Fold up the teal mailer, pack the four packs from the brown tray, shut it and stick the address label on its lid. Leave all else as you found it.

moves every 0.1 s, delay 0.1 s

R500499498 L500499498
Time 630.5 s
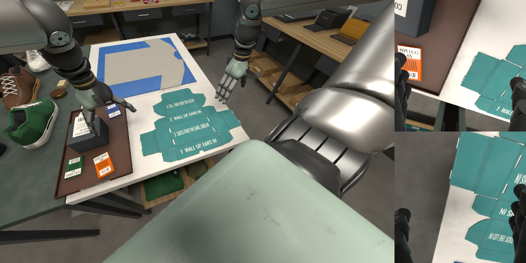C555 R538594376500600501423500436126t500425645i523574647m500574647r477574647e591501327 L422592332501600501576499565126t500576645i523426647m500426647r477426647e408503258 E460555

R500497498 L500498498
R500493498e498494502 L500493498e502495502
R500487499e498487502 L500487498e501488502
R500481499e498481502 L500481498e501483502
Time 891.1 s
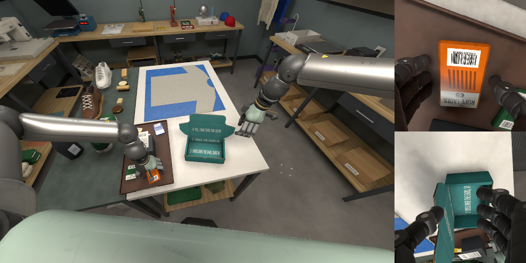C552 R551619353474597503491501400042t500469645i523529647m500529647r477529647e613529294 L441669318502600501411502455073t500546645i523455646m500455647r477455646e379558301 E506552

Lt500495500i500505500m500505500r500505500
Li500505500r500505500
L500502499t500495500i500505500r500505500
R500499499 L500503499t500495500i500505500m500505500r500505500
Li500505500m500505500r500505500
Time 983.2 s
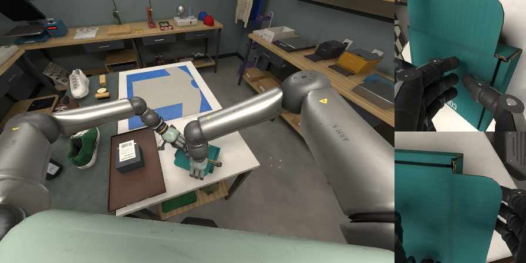C552 R503655323504598517477517404120t500414640i523549646m500551646r477546646e562546317 L482651344561577480428564525003t500511644i523490646m500490646r477490647e389570307 E506552

R507500508500490500500e509493499 Lt500511504
R505499506500492500500
R503498504500494500500
R503499502500496500500
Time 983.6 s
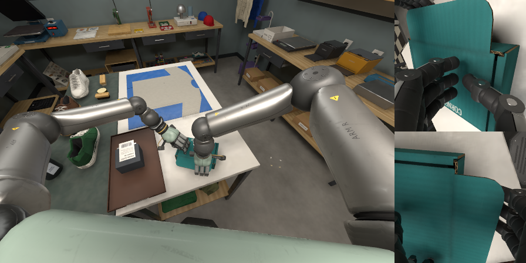C552 R506654326501598517492517402120t500414640i523550646m500551646r477546646e566543316 L482650344561577480428564525004t500512644i523490646m500490646r477490647e389569307 E506552

hold
hold
R501499500 Lt500510504
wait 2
R500499495
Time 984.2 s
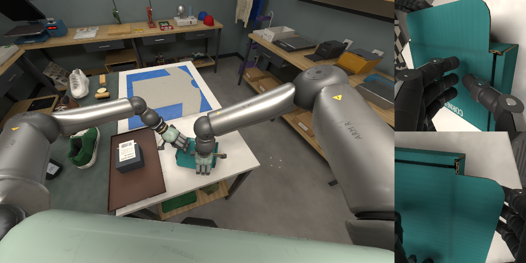C552 R506654327501598517495517402120t500414640i523550646m500551646r477546646e567543316 L482650344561577480428564525004t500512645i523490646m500490646r477490647e389569307 E506552

R499498490
R497493490498501500500 Lt500510503
R495487494496503500500
R493484500494505501500
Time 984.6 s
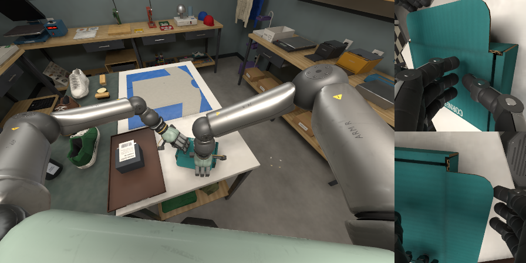C552 R505652324501599515494516401120t500414640i523548646m500551646r477546646e566543316 L481650344561577480428564525003t500511645i523490646m500490646r477490647e389569307 E506552

R492484506492505501500
R492491512492505501500
R491498517492505501500
R492503517493505501500 Lt500509503
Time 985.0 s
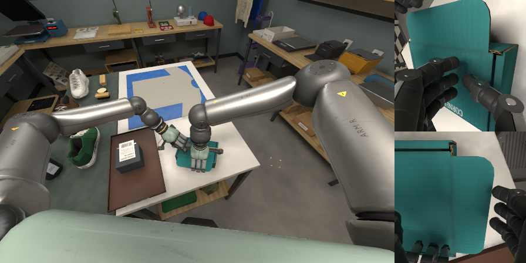C552 R502648328500600504486504401120t500414640i523548646m500551646r477546646e565540316 L482650344561577480428564525003t500511645i523490646m500490646r477490647e389569307 E506552

R494504515495504501500
R497506510496503501500 L501497496
R500508504 L501490497
R501506501499500500500 L502487507e506491507
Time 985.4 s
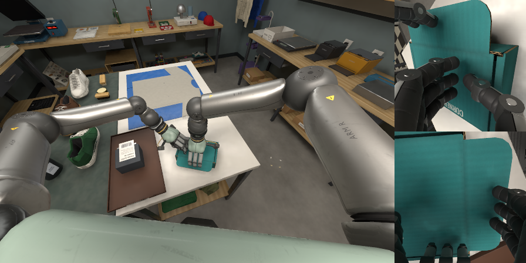C552 R499650333499600497481497402120t500414640i523547646m500551646r477546646e562544316 L482650343561577479427564525005t500513645i523490646m500490646r477490647e389569307 E506552

L503488519t500503501
L505492529501501501500t500495499
L507496534501502502500t500493498
L508497538501502502500
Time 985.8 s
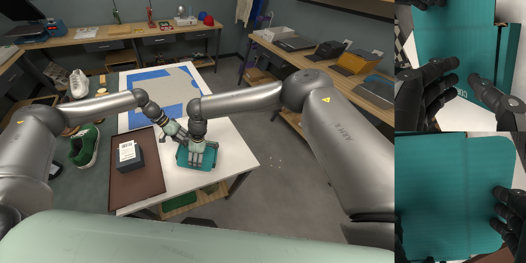C552 R499652334499600496481496402120t500414640i523547646m500551646r477546646e561545317 L483646353560577479427563526009t500517647i523490646m500490646r477490647e393566311 E506552

L507497539501502502500t500496498
L507498539501502502500
L507500537501502502500
L511508532501502503500
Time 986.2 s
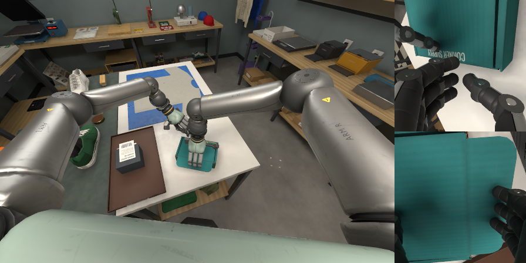C552 R499652334499600496481496402120t500414640i523547646m500551646r477547646e561545316 L485646370557579478427562529004t500512645i523490646m500490646r477490647e409563320 E506552

L515519525501502503500
L517526514
L516527503502500501500
L514523493502500501500
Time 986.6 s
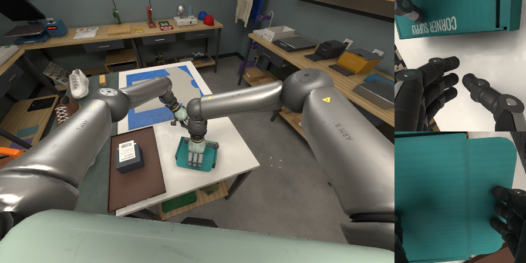C552 R499652334499600496481495402120t500414640i523547646m500551646r477547646e561545316 L491655379555580476426560531004t500512645i523490646m500490646r477490647e434564326 E506552

L511517486
L507509484500500500500
L503503486
L501499490
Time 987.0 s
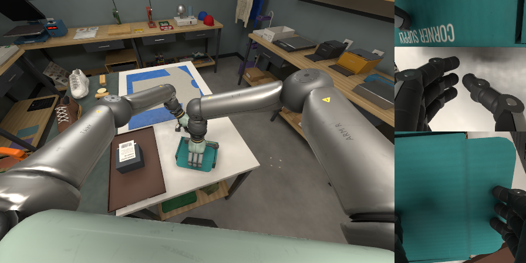C552 R499652334499600496481496402120t500414640i523547646m500551646r477547646e561545316 L495661375554581477426559532004t500512645i523490646m500490646r477490647e435570325 E506552

hold
hold
hold
hold
hold
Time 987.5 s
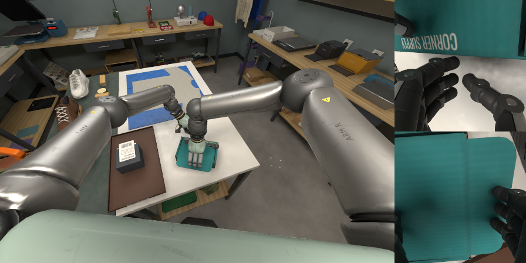C552 R499652334499600496481496402120t500414640i523547646m500551646r477547646e561545316 L495661373554581477426559532004t500512645i523490646m500490646r477490647e432570324 E506552

R500499498
L500499498
R500499498
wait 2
R500503496505500499500 L500499496
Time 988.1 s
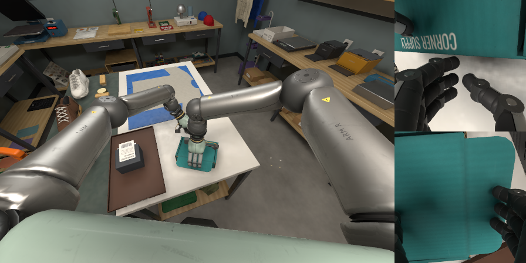C552 R499652333499600496481496402120t500414640i523547646m500551646r477547646e561545316 L495661374554581477426559532004t500512645i523490646m500490646r477490647e432570324 E506552

R500507493511500498500 L500499495
R500511492515500498500
R500514492518500497500
R499517489518500496500t500502501
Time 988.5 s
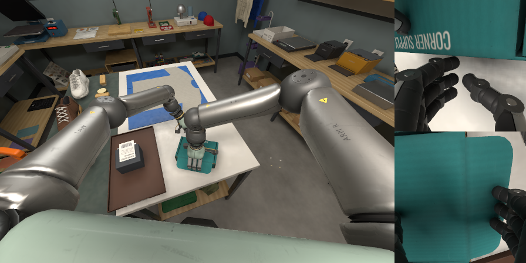C552 R499654332502599512481512403120t500413639i523547645m500551646r477547646e560546317 L495661373554581477426559532004t500512645i523490646m500490646r477490647e431570325 E506552

R499519485517500496500t500505503
R498515483514500498500t500509505e475509498 L500499499
R498509485511500498500t500510506i500499500e477507498 Le502498499
R499505492507500499500t500510506
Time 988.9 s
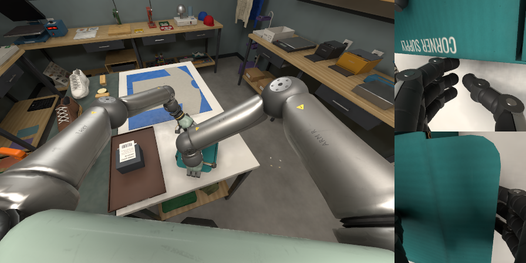C552 R498662327506594534482535408119t500415640i523547646m500551646r477547646e551550316 L495662373554581477426559531004t500512645i523490646m500490646r477490647e432571324 E506552

R501503502503500499500t500510505
R503501509501500499500t500508504
R504502512501500500500t500501500
R504502513t500494496
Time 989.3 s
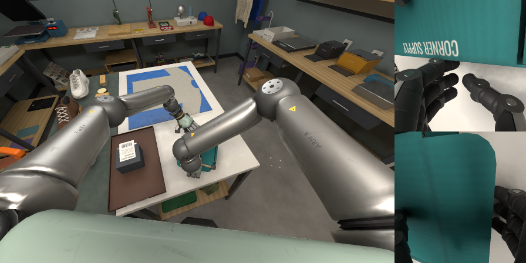C552 R498661329508591540483541411114t500420643i523547646m500551646r477547646e547550316 L495661373554581477426559532004t500512645i523490646m500490646r477490647e431570325 E506552

R504501512499500500500t500490494
R503500507t500490493
Rt500494496
Rt500499499
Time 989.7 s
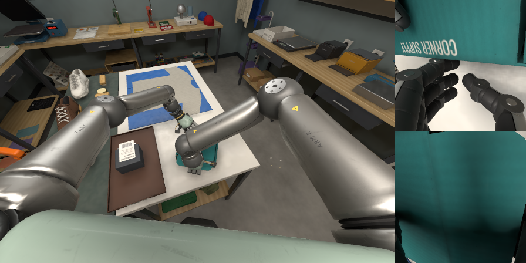C552 R499662332508591540483541411122t500411638i523547646m500551646r477547646e548550316 L495661373554581477426559531004t500512645i523490646m500490646r477490647e431569324 E506552

Rt500507504
R501499499t500514509
R502496502t500514508
R503493505499499500500t500515508
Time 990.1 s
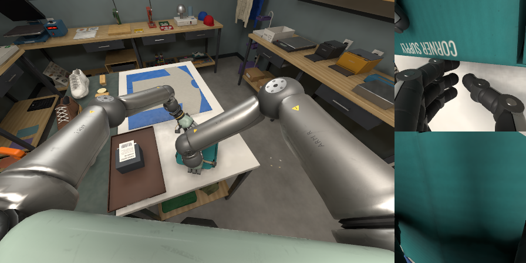C552 R499661333508591541483541411122t500412639i523547646m500551646r477547646e549550316 L495661373554581477426559532004t500512645i523490646m500490646r477490647e431569324 E506552

R503490506498499500500t500517508
R503487507497500501500
R503485508495500501500t500510505
R503484507493500501500t500504502 Li500499501
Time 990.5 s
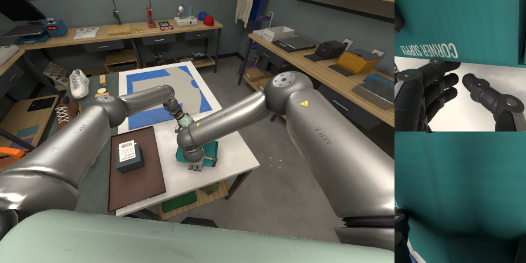C552 R500656335507592538483539409111t500423645i523547646m500552646r477548646e551547316 L495661374554581477426559531004t500512645i523491646m500490646r477490647e431569325 E506552

R503485507491500501500t500498499
R502488506491501502500t500490495 Li500498501
R502493504
R502497503
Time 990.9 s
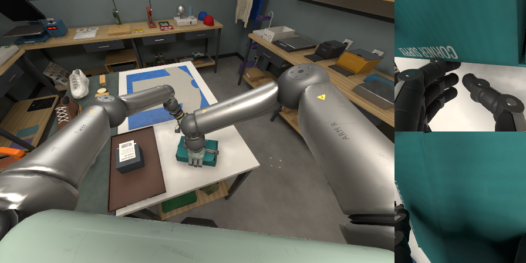C552 R500651337504596528483528406114t500421644i523547646m500552646r477548646e557542316 L495661374554581477425559531004t500512645i523491646m500490646r477490647e431569325 E506552

R501499502 Li500497501
hold
R501499502499500500500
R502497505495500500500 Li500497501
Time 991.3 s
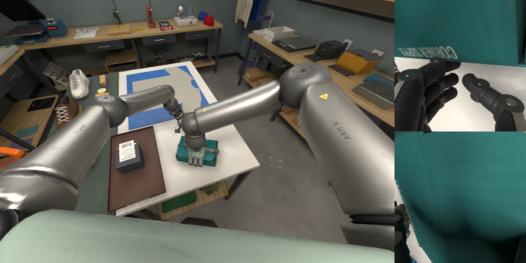C552 R500651337504596528483528406118t500416641i523547646m500552646r477548646e558542316 L495661374554581477425559531004t500512645i523491646m500490646r477490647e431569325 E506552

R502495508492501501500 Li500496501
R503496510489501502500
R503500511487500502500 L501500495500500500500
R503503512486500502500e500505500
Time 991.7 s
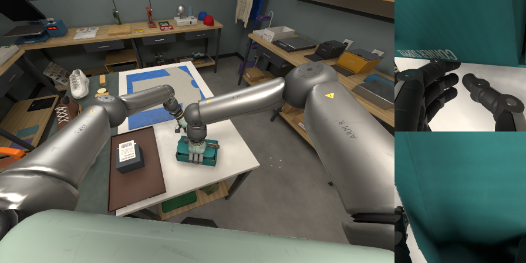C552 R500649339502599515483515403119t500416641i523548646m500552646r477548646e560542316 L495661374554581477425559531004t500512645i523491646m500490646r477490647e431569325 E506552

R504506512485501503500e496507500 L500500495i500495502
R503506510486501503500e496510501
R502506506488500502500t500497498
R502507503490500502500t500495496
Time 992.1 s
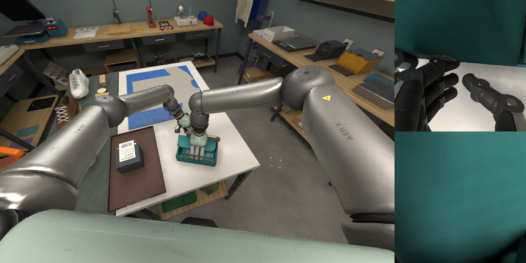C552 R501651343499600496482496402121t500413640i523547646m500552646r477548646e560544316 L495661373554581477425559531004t500512645i523490647m500490646r477490647e430570324 E506552

R502506501491500501500t500495496
Rt500498498 Li500496501
Rt500504502
R502504501497501500500t500512507
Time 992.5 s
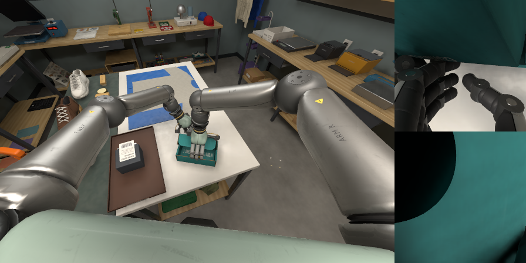C552 R501652343497599488483488402126t500408636i523547646m500552646r477547646e558546317 L495661374554581478425559531004t500512645i523491647m500490646r477490647e431570325 E506552

Li500495502
Rt500506504
Rt500512507 Li500494502
Rt500513507 L500500497
Rt500513508 L495498502
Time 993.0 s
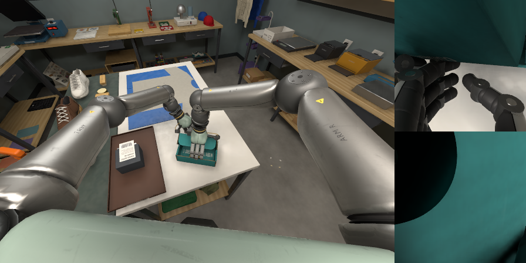C552 R501652344497599489482489402122t500412638i523547646m500552646r477547646e559546317 L495661374554581477425559531004t500512645i523491647m500490646r477490647e431570325 E506552

Rt500514508 L489496507i500495501
R502506497t500516508 L484492511
L482487511500499500500i500503499
L483478506499499498500i500504499
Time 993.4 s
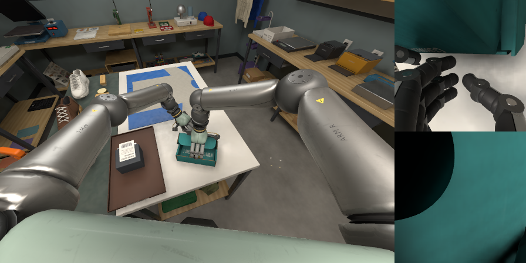C552 R501651345497599490482490402120t500415640i523547646m500552646r477547646e558546317 L491660377554581477426559531004t500512645i523485648m500490646r477490647e433568325 E506552

L485469499499500497500i500504499
L487466495499500497500
L489465493499500497500
L492466487498500498500
